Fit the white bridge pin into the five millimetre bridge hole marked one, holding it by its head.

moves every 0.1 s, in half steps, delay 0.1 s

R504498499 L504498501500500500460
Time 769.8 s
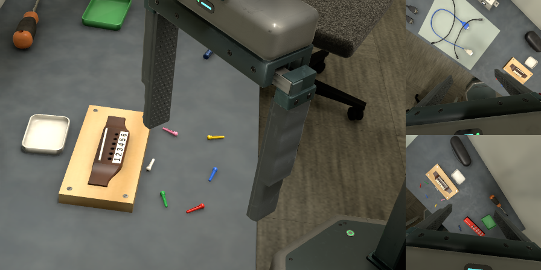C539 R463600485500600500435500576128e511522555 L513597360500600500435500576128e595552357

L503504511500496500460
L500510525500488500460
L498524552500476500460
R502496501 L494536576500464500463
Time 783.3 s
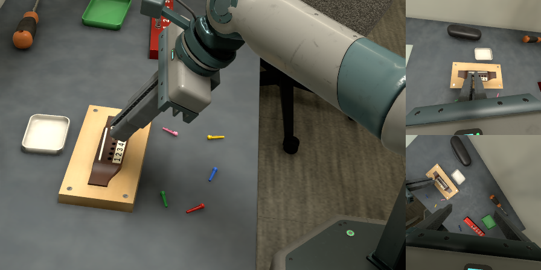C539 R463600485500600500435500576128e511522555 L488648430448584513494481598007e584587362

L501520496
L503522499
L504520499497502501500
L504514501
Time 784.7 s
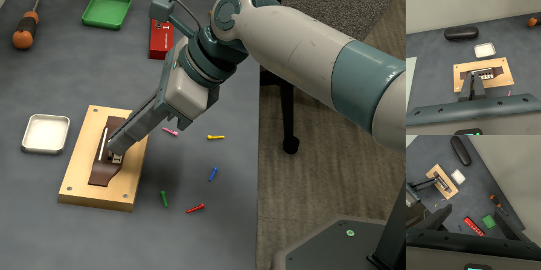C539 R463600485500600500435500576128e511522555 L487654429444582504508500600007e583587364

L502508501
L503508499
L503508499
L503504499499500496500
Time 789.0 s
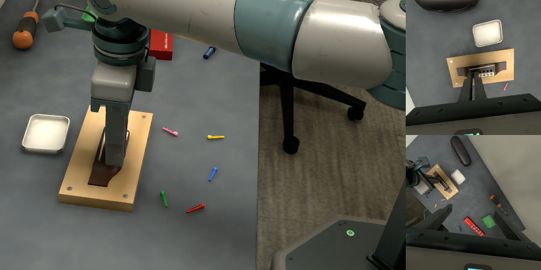C539 R463600485500600500435500576128e511522555 L488659429500600500507500600007e567585397

L504496501
hold
hold
L502496501500500500523
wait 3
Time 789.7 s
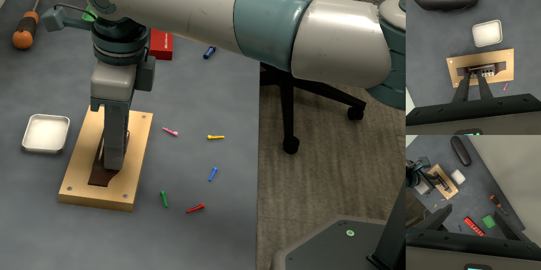C539 R463599485500600500435500576128e511522555 L488659429500600500507500600030e567585397

L504494499
L504486499
L504468499
L504446501
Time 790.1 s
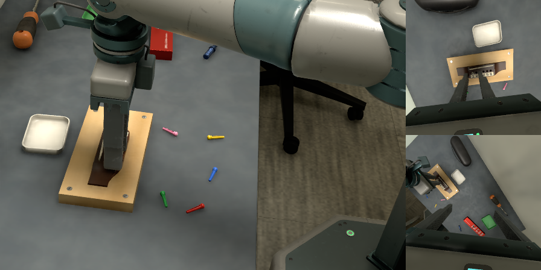C539 R463600485500600500435500576128e511522555 L488658429500600500507500600030e567585397

L504424501
L504406501
L503400499
L504406499
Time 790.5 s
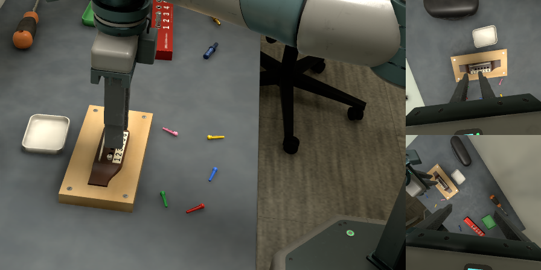C539 R463600485500600500435500576128e511522555 L488647429500600500507500600030e567579396

L504424499
L504444499
L504464501
hold
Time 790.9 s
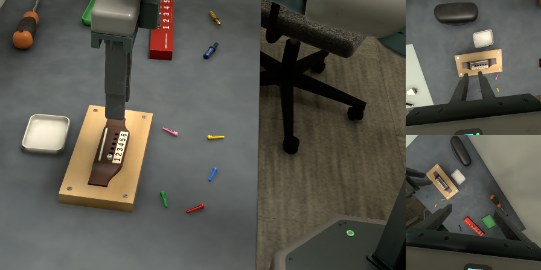C539 R463600485500600500435500576128e511522555 L488636429500600500507500600030e567572397

L504490501
hold
hold
hold
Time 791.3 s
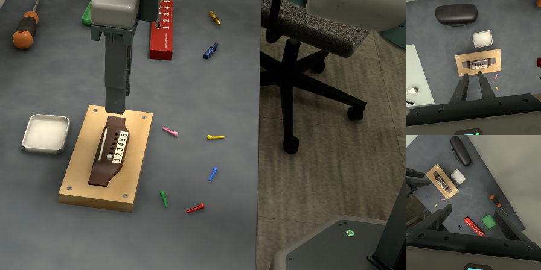C539 R463600485500600500435500576128e511522555 L488634429500600500507500600030e567570398

hold
hold
hold
hold
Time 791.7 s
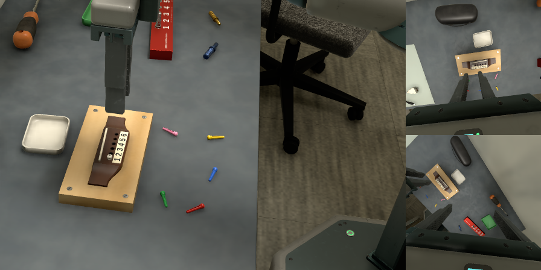C539 R463600485500600500435500576128e511522555 L488634429500600500507500600030e567570398

hold
hold
hold
hold
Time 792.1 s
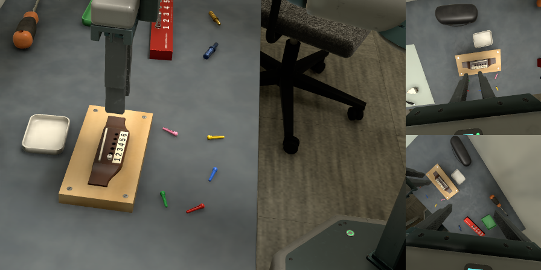C539 R463600485500600500435500576128e511522555 L488634429500600500507500600030e567570398

done
